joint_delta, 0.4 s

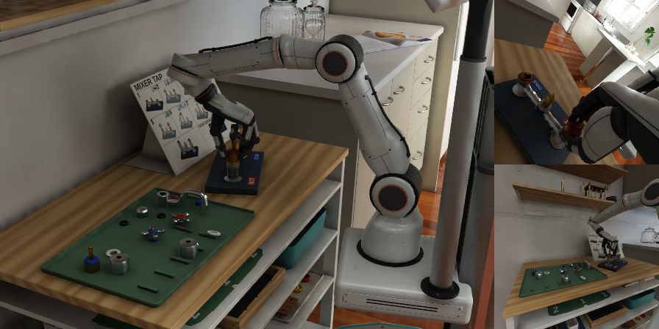R joints 8 21 84 -71 134 96, 517 -159 110, -1 0 -100, -90 -44 1, 24, tips 21 42 176, 34 89 178, 9 85 177, -15 61 79, -31 60 72. Torso joints 296. Base. Camera 106 1601 857, 19 -90 -40, -98 -21 1

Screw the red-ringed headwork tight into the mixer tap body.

R502501498502503498488t500501500i500500500m500500500r500500500l501500500 B500500500
